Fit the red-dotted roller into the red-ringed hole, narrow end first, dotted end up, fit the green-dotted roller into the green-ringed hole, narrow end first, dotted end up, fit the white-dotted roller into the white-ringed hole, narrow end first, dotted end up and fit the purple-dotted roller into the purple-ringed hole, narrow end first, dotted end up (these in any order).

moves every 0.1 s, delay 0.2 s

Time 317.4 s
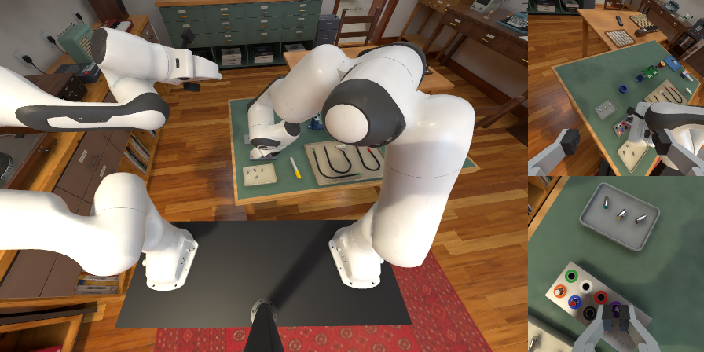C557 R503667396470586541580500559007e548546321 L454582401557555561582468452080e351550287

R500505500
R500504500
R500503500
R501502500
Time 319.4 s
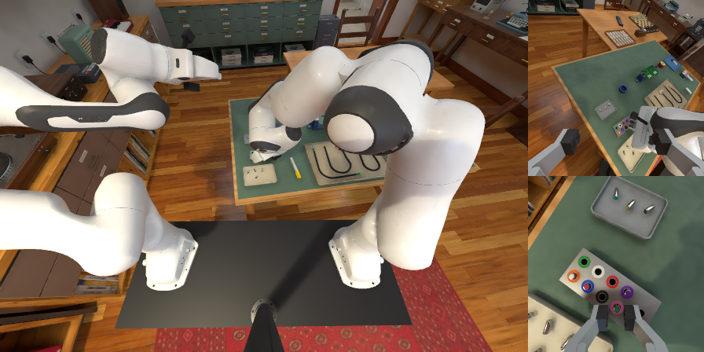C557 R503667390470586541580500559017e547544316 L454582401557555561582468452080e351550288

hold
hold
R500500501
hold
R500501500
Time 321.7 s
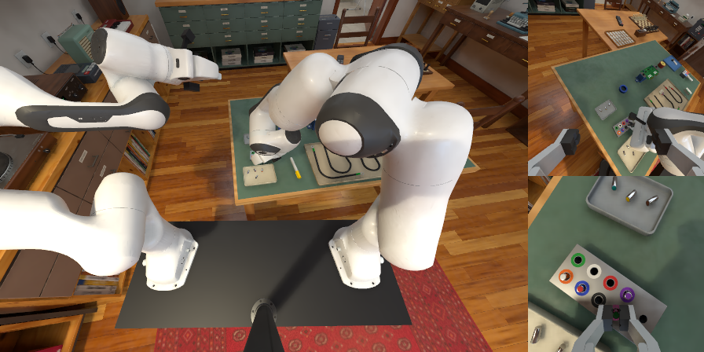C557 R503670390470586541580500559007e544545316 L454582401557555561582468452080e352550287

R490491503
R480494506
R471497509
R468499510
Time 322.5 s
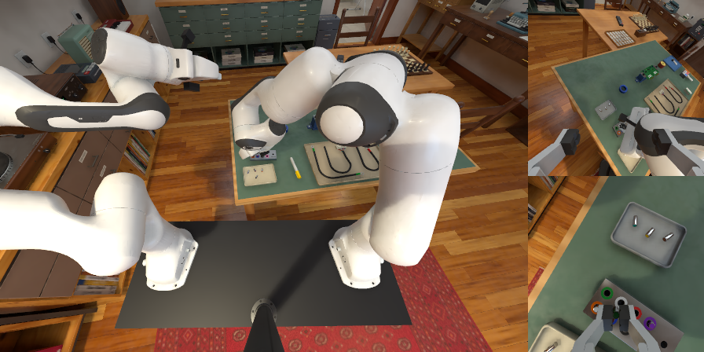C557 R488665395471586541581500559007e544550324 L454582401557555561582468452080e352550287

R500503501
R500503500 L500500500
hold
hold
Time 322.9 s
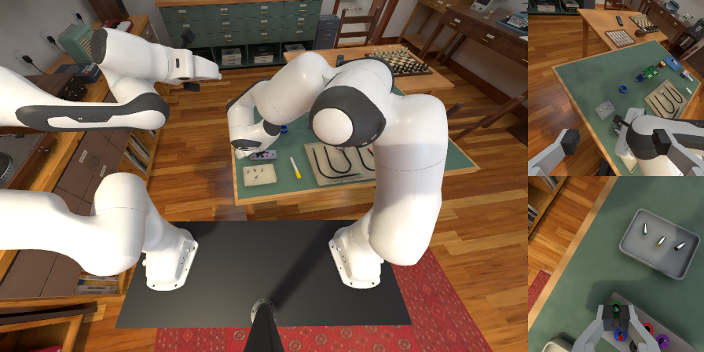C557 R485667396470586541580500559007e543552325 L454582401557555561582468452080e352550287

hold
hold
R500501500
R500504500
R500506500
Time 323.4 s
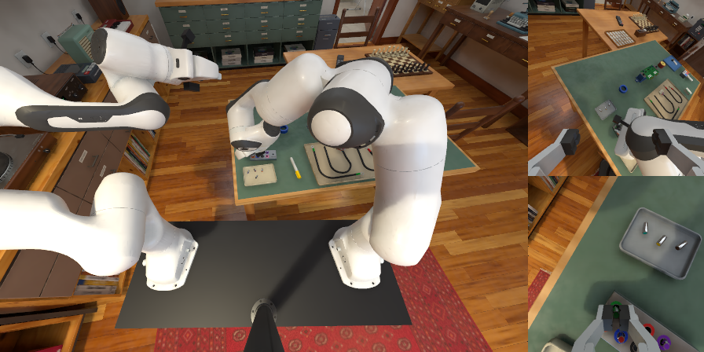C557 R485667396470586541580500559007e542552325 L454582401557555561582468452080e351550287

R500505500
R500504500
R500504500
R500503500
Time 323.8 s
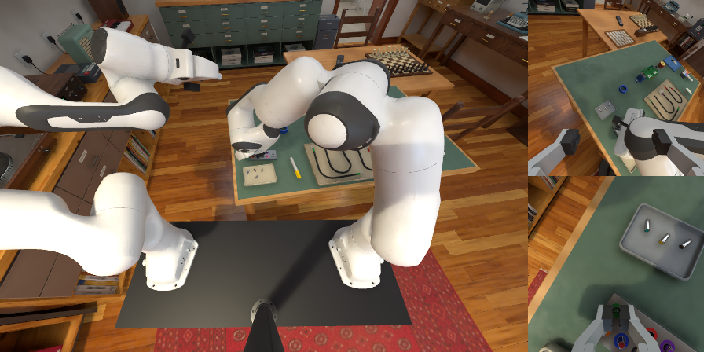C557 R485670396470586541580500559007e541553325 L454582401557555561582468452080e351550287

hold
hold
hold
R500500500500500500510
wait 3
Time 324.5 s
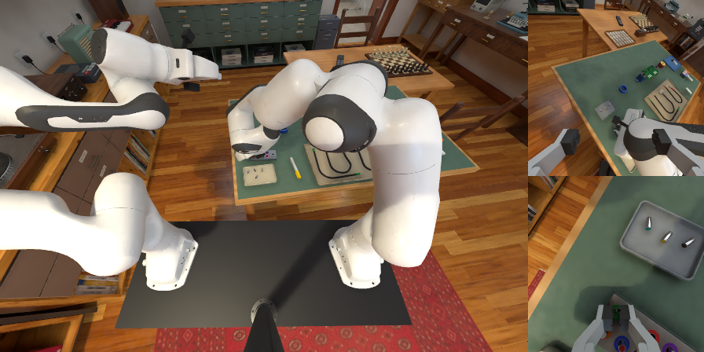C557 R485671396470586541580500559007e540554324 L454582401557555561582468452080e351550287

hold
hold
R500497500
R500492500
R500490494
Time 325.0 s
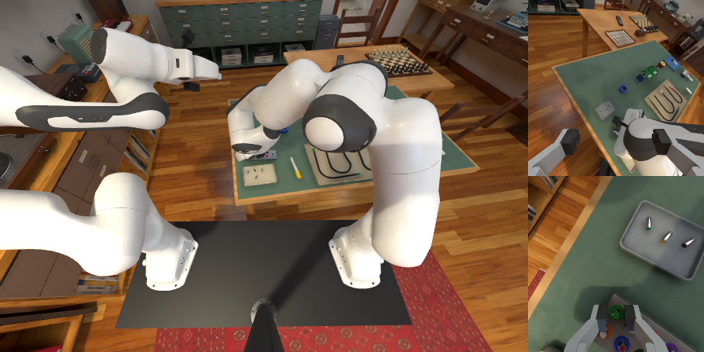C557 R485671396470586541580500559017e540554324 L454582401557555561582468452080e351550287

R501493483501500500500
R500496480501500501500
R499499490
R501503500
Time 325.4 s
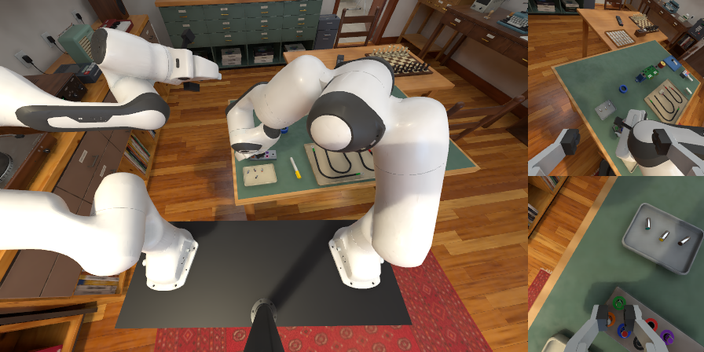C557 R485667392470586541580500559017e540551320 L454582401557555561582468452080e351550287

R500505500
R499503499
hold
R500500500
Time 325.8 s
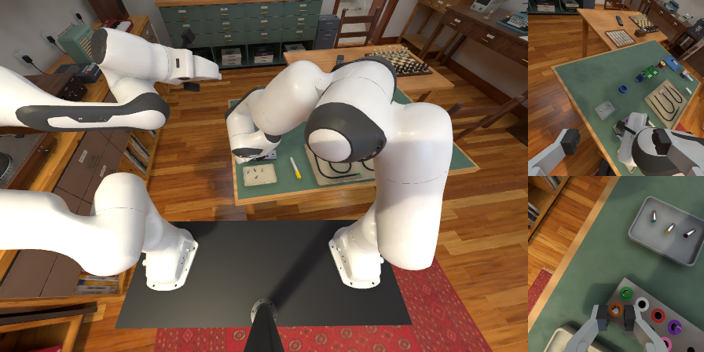C557 R485668390469586542580500559017e539550317 L454582401557555561582468452080e351550288

hold
hold
R500503500
R501506500
R501506500
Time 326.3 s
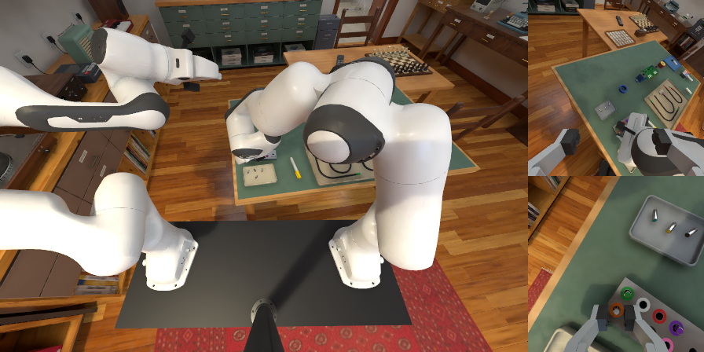C557 R485668390469586542580500559017e538551316 L454582401557555561582468452080e351550287

R500504500
hold
hold
R500500500500500500483
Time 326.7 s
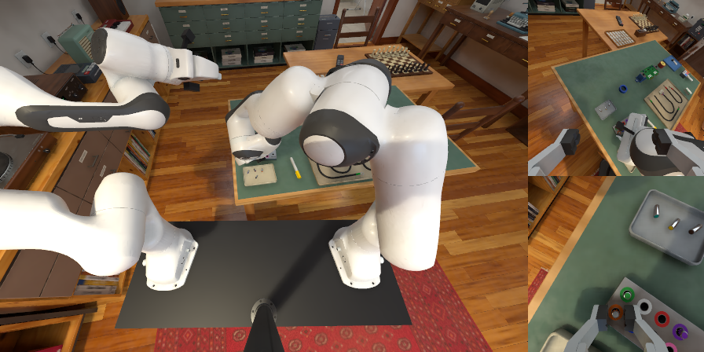C557 R485671390469586542580500559017e537552316 L454582401557555561582468452080e351550287

hold
hold
hold
hold
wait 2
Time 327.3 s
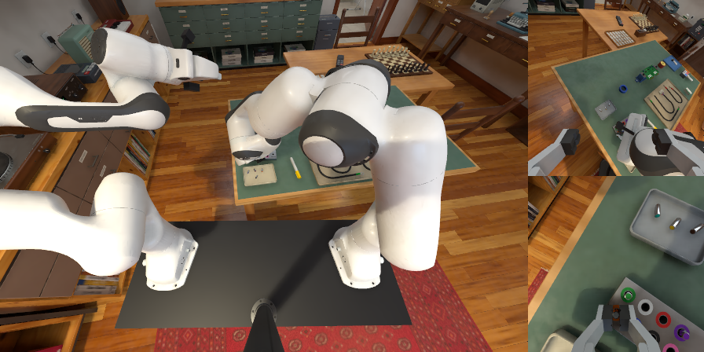C557 R485671390469586542580500559007e536552316 L454582401557555561582468452080e351550287

hold
R500496500
R500492500
R500490500
R502491502
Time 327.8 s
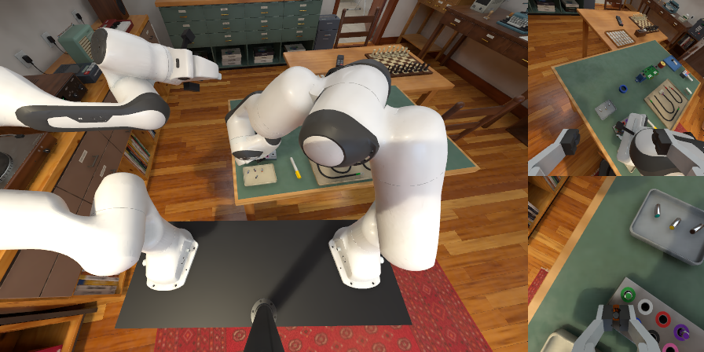C557 R485670390469586542580500559007e537551316 L454582401557555561582468452080e352550287

R511493512500498500500
R520496521500496500500
R516501516
R505503505
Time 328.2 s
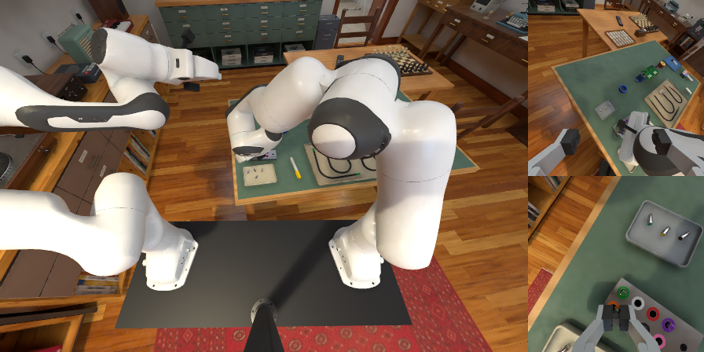C557 R487666392469585542580499560007e541549319 L454582401557555561582468452080e352550288

R498504499
R500503501
R501502500
hold
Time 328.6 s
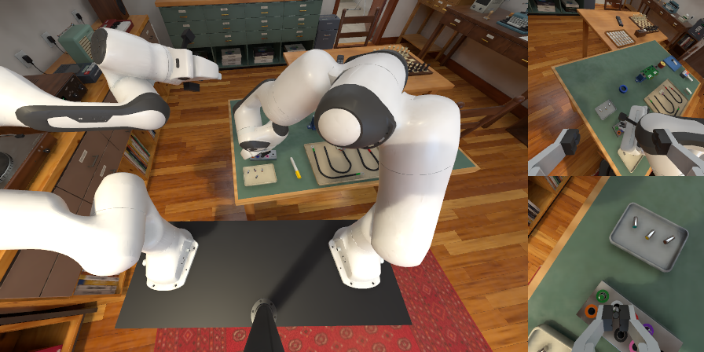C557 R491667396468586541578500562007e544549322 L454582401557555561582468452080e352550288

hold
hold
hold
R499503500
R499505501
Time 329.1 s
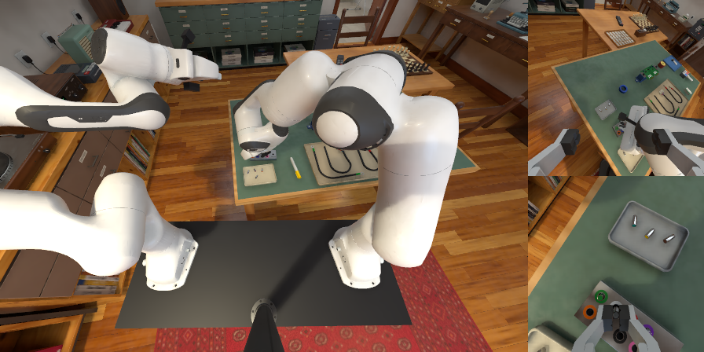C557 R491667396468586541578500562007e544549322 L454582401557555561582468452080e351550287

R500506500
R500505500
R500504500
R500503500
